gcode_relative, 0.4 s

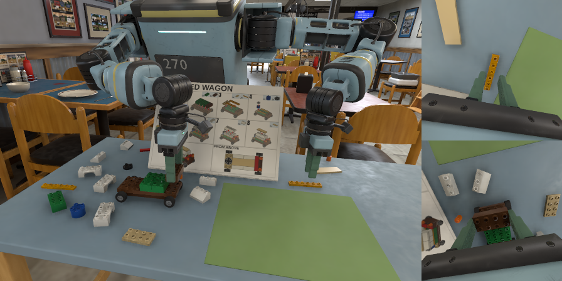R 464 114 83, 0 0 -100, 98 19 0, 63. L 269 458 50, 1 0 -100, 97 25 1, 26. Base. Camera 982 383 401, -88 -29 -37, -32 95 2

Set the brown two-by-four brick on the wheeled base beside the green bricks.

T1 G91 G1 X0.5 Y-3.2 Z-15.8 A0.5 B0.1 C0.0 S51.7
